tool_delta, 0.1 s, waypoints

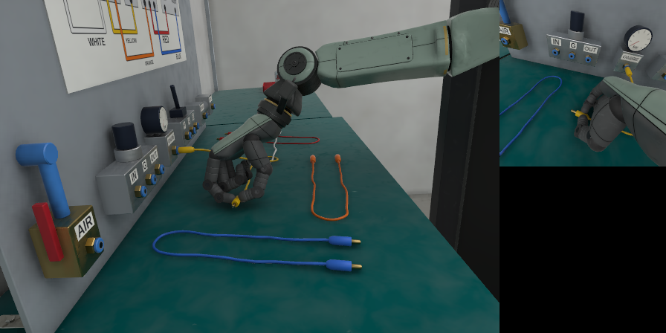R -43 275 566, -2 91 -41, -97 8 21, 0, tips 23 45 127, 25 69 130, 8 53 77, -13 50 68. Base. Camera 280, -3 34 94, 100 8 0

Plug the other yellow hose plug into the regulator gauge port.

R527505442t502515492i503485492m500501499r500501499 B500500500
